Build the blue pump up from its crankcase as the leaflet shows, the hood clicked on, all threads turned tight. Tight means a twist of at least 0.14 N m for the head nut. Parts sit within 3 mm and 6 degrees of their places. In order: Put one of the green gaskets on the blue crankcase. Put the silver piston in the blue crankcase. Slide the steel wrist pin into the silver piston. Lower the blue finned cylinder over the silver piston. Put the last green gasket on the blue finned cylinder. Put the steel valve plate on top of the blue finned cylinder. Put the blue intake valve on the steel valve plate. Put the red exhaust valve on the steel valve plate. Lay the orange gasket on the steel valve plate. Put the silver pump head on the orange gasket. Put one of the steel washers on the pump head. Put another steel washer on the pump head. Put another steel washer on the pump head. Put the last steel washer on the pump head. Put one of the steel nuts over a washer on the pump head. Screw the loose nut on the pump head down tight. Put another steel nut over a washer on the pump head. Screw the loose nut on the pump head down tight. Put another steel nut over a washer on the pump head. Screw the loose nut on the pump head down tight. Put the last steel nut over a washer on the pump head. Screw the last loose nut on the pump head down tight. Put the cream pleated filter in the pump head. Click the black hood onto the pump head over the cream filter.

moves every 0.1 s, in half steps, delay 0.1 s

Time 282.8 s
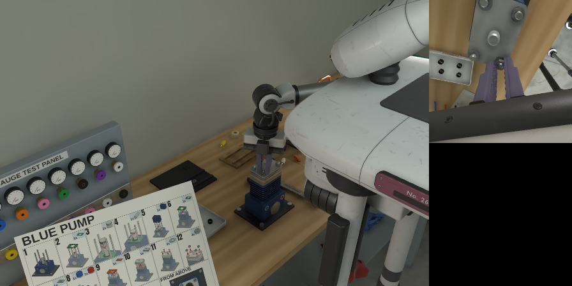C533 R528686501500600500593501463012e619628509

R502502499500620500500e500500500
R502502499500620500500e500500500
R502502499499620498500e501500502
R502502499499620498500e499502503
R502502499499620498500e501510506
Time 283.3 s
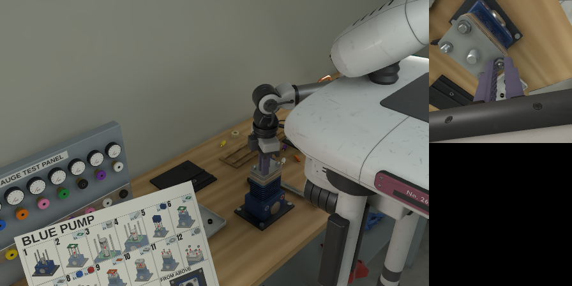C533 R528686501500600500514500401012e619628508

R502502499500620500500e502500499
R502502499500620500500e503498498
R502502499498620501500e502504499
R502502499497620499500e502500499
R502502499497620499500e500498500
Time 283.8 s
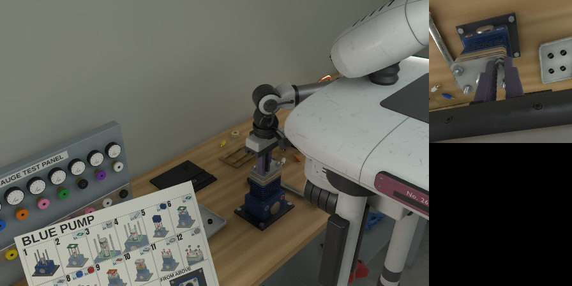C533 R528686501500600501421500438012e619628508

R502502499499620498500e500504504
R502502499499620498500e500498500
R502502499499620498500e501494497
R502502499500612500510e501492494
R502502499500574500506
